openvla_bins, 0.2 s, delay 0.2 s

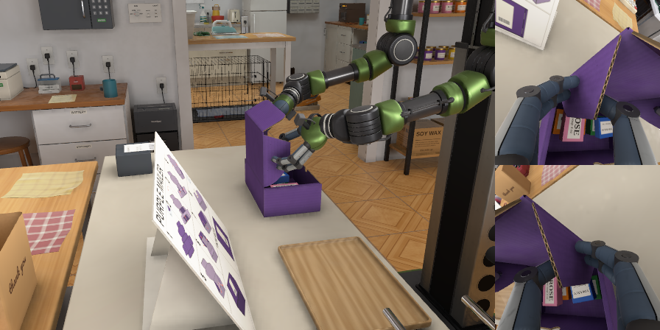R 27 -90 1323, -66 74 -16, -15 8 99, 1, tips 0 -7 140, 12 6 141, -12 16 145. L 75 -15 1124, -77 56 30, -25 -70 67, 1, tips 0 7 140, 12 -6 142, -12 -16 145. Base. Camera 545, -1 -93 -36

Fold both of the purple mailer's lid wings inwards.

131 130 125 136 121 133 1 128 130 128 128 125 127 128 128 129 129 127 132 117 131 133 0 128 127 128 128 130 127 128 128 128 128 128 128
